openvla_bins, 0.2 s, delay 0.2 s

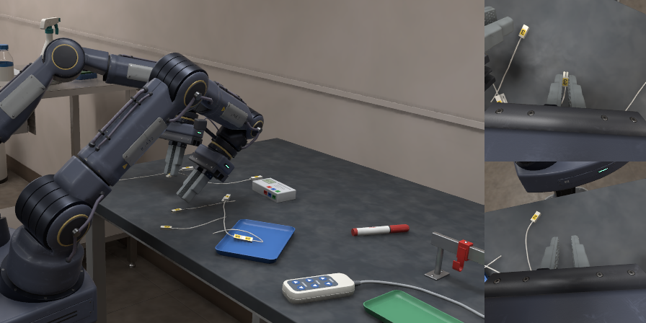R -131 77 1510, -62 77 -15, -54 -27 80, 19. L -177 23 1631, -22 97 -2, -84 -18 52, 9. Camera 568, 4 -96 -29

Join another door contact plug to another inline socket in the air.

124 131 134 128 128 128 44 119 127 128 129 110 124 0
